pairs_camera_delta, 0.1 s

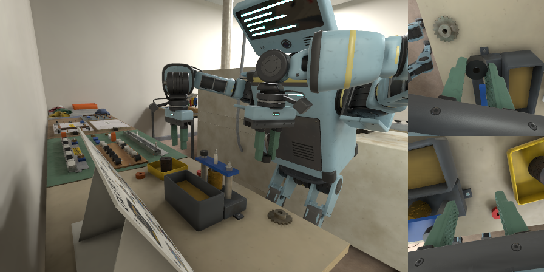R -88 28 735, -1 97 24, -61 -20 77, 50. L 153 47 521, -3 97 25, -96 4 -28, 26. Base. Camera 369, 2 -97 -24

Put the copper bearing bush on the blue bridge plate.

R: position x=-46 y=+17 z=+24 rotation rx=+0.1 ry=-0.1 rz=+0.1 | L: position x=-28 y=-1 z=+28 rotation rx=+1.2 ry=-26.2 rz=-6.6 grip=-10 | base forward=+0 left=+0 turn_left=+0.0
